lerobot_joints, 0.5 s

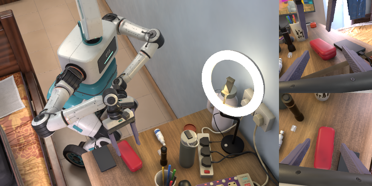R joints 138 75 -115 116 -94 97 72, 442 -425 843, 35 -24 -90, -58 -81 -1, 88. L joints 99 -13 -110 103 -2 -50 112, 368 -333 808, 45 -88 -17, -89 -45 0, 96. Torso joints 104. Camera 883 -1195 2207, -28 60 -75, 92 38 -5
{"right_j1.pos": 138.1, "right_j2.pos": 75.3, "right_j3.pos": -114.8, "right_j4.pos": 116.0, "right_j5.pos": -94.4, "right_j6.pos": 97.3, "right_j7.pos": 71.5, "right_grip.pos": 69, "left_j1.pos": 99.3, "left_j2.pos": -12.7, "left_j3.pos": -109.7, "left_j4.pos": 103.3, "left_j5.pos": -2.2, "left_j6.pos": -49.8, "left_j7.pos": 111.6, "left_grip.pos": 75, "t1.pos": 103.8}

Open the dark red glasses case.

{"right_j1.pos": 134.2, "right_j2.pos": 76.6, "right_j3.pos": -116.2, "right_j4.pos": 115.9, "right_j5.pos": -98.1, "right_j6.pos": 93.0, "right_j7.pos": 71.0, "right_grip.pos": 64, "left_j1.pos": 87.4, "left_j2.pos": -15.9, "left_j3.pos": -112.4, "left_j4.pos": 93.1, "left_j5.pos": -19.0, "left_j6.pos": -49.2, "left_j7.pos": 115.6, "left_grip.pos": 72, "t1.pos": 103.8}
